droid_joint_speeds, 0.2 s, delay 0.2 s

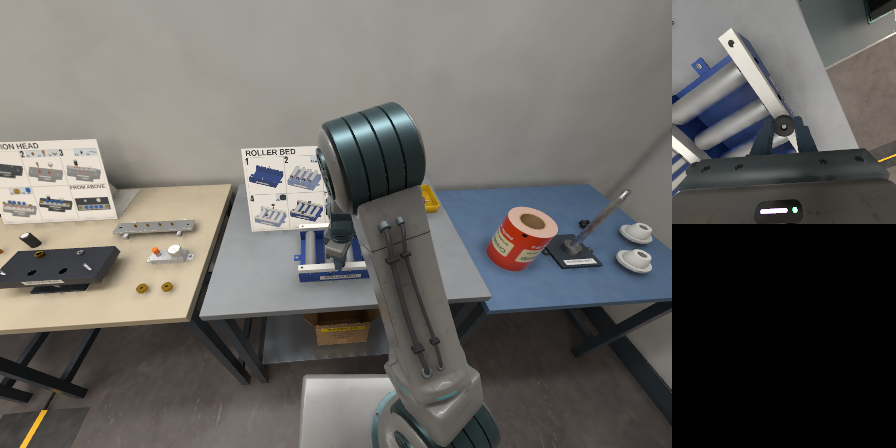R joints -35 30 -21 119 18 34 113, 476 132 84, 0 0 -100, -93 37 0, 29. Torso joints 532. Base. Camera 4 150 726, 70 0 -71, -1 -100 0

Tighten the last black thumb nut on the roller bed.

[0.32, -0.06, 0.38, 0.00, -0.34, -0.03, -1.21, 0.59, 0.000, 0.000, 0.000, 0.00]
